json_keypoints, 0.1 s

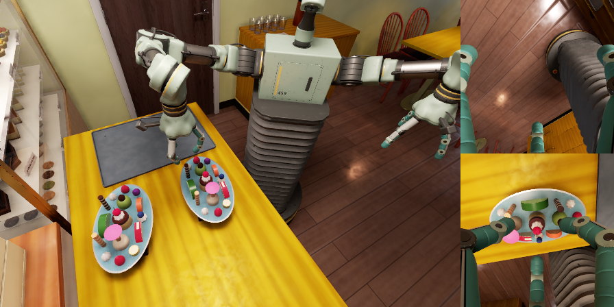R 494 -360 266, 0 0 -100, -99 14 0, 61, tips 0 -38 147, 33 19 147, -33 19 146. L 392 311 311, 0 0 -100, 35 -94 0, 142, tips 0 82 147, 71 -41 147, -71 -41 147. Base. Camera 939 -186 766, -67 -4 -74, -11 99 4
{"right": {"points": [494.1, -359.1, 385.9, 534.0, -365.2, 265.9, 454.2, -354.0, 265.9], "thumb": [0.0, -38.4, 146.7], "index": [33.4, 18.9, 146.7], "middle": [-33.1, 18.9, 146.3]}, "left": {"points": [392.0, 311.5, 431.2, 420.5, 235.4, 311.4, 363.4, 387.1, 311.0], "thumb": [0.0, 82.0, 146.6], "index": [71.1, -41.0, 146.5], "middle": [-71.1, -41.0, 146.5]}, "base": [0.0, 0.0, 0.000]}

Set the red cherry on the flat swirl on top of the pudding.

{"done": true}
